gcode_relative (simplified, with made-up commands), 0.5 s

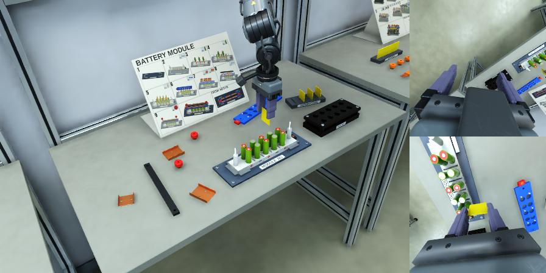R 262 -467 135, -1 0 -100, -69 -72 1, 43. L 318 -39 348, 0 0 -100, 0 -100 0, 94. Base. Camera 1215 -317 747, -75 -30 -59, -31 95 -8

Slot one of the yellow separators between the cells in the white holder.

T1 G91 G1 X98.4 Y-22.8 Z11.9 A0.4 B0.0 C4.4 S33.2
